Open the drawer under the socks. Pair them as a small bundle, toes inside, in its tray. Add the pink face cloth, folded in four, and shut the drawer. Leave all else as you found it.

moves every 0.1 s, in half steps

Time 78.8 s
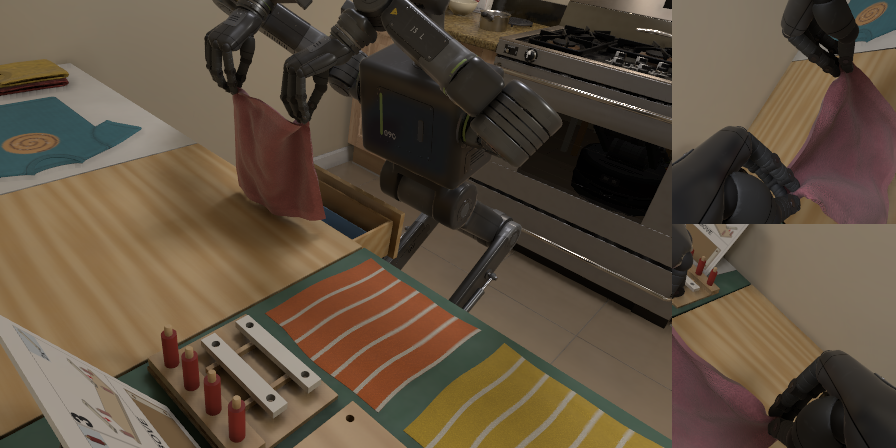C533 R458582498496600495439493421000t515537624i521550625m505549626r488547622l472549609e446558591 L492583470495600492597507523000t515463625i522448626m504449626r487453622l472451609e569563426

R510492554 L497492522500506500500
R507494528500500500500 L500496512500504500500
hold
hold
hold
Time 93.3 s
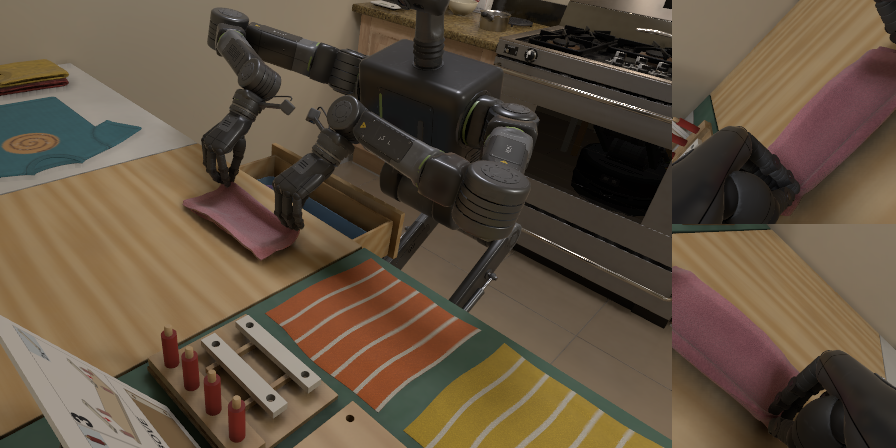C533 R454637502499600498437498422000t515538625i522552626m505552625r487547621l473549610e439580594 L490636464498600498584502554000t514454622i522450626m503450626r488453621l472451609e567592420

R523528523 L525530523
R514514513 L514514513
hold
hold
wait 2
R498486496 L498486496
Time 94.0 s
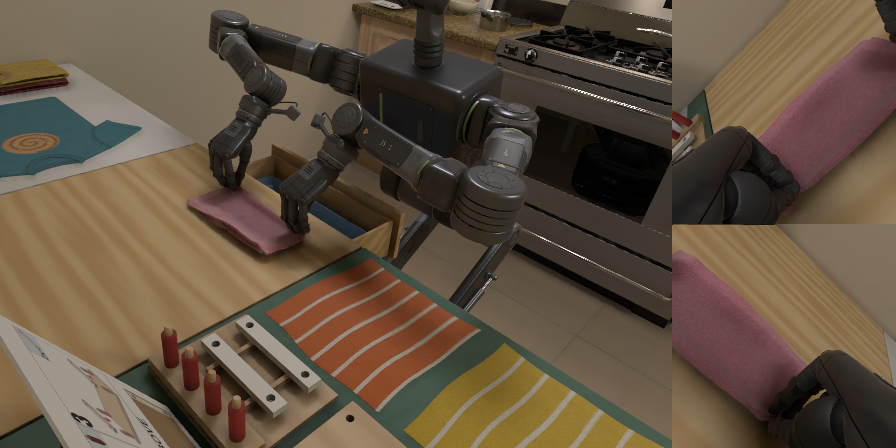C533 R456640504499600499437498422000t515538625i522552626m505552625r487547621l473549610e439582596 L492639467499600499584501554000t514454622i522450626m503450626r488453621l472451609e566594421

R494470492 L494472492
R487446485 L489450486
R485430481 L485436481
R479420475 L479424475
R475418473e505462484 L475422473e498456504
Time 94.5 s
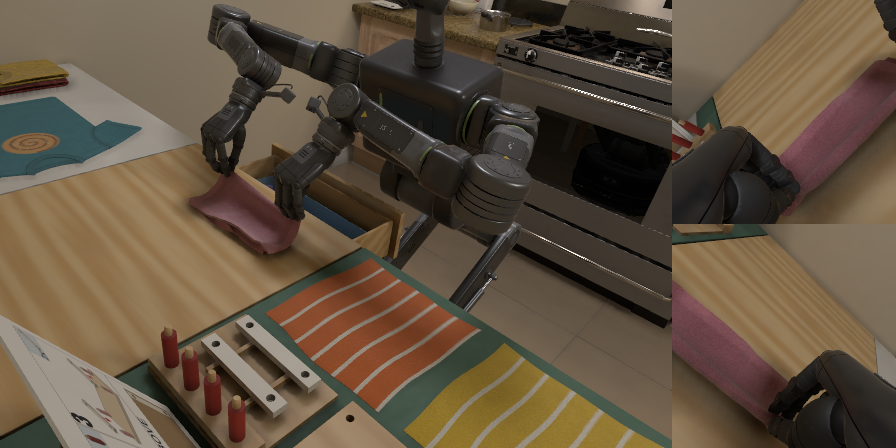C533 R452628500499600499437498422000t515538625i522552626m505552625r487547621l473549610e440577594 L489628463499600499584501554000t514454622i522450626m503450626r488453621l472451609e566589421

R469418467 L469420467
R465418463 L465420463
R461422461 L461422459
R459430458 L460430456
R454446452 L454444452
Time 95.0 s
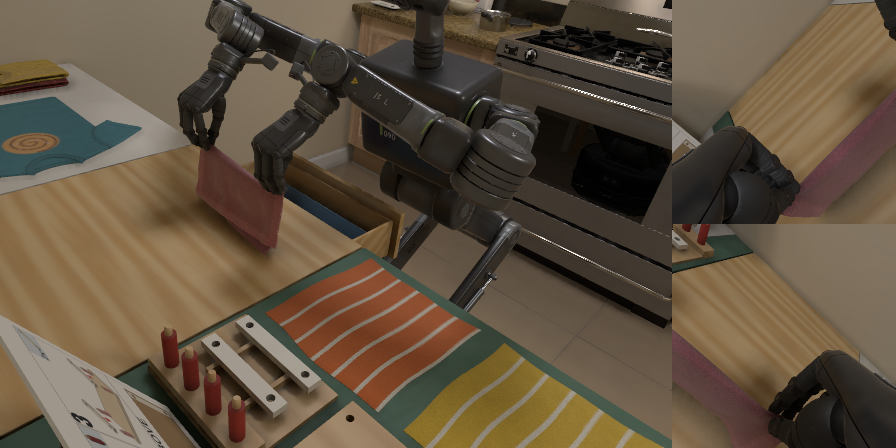C533 R444610491499600499437499422000t515538625i522552626m505552625r487547621l473549610e441569588 L480610454499600499584501554000t514454622i522450626m503450626r488453621l472451609e564580423

R450460446 L450460448498500502500
R450476448e500486454 L450476446
R458490456 L458490454
R481510481 L483510479
R508530506 L508530506
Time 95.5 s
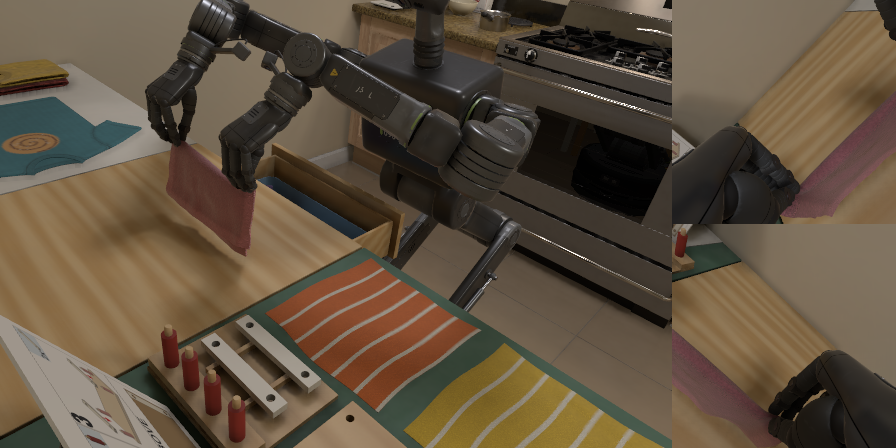C533 R433605481499600499438499422000t515538625i522552626m505552625r487547621l473549610e441567579 L470605443499600499584501554000t514454622i522450626m503450626r488453621l472451609e561578425

R531544529 L531544529e514518489
R545550542 L543552542
R550558548 L552558548
R552558550 L554560550
R550560548 L550560548
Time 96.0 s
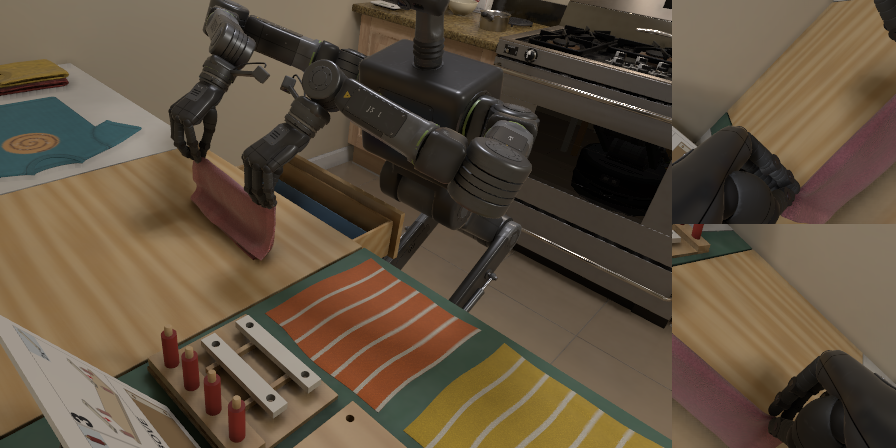C533 R442618490499600498437498422000t515538625i522552626m505552625r487547621l473549610e440573587 L479618453498600498584502554000t514454622i522450626m503450626r488453621l472451609e565584422

R546558546e501520532 L546560544
R543558540 L543558540
R539556537 L541556538
R537556535 L539556535e502524498
R535554533 L535554533
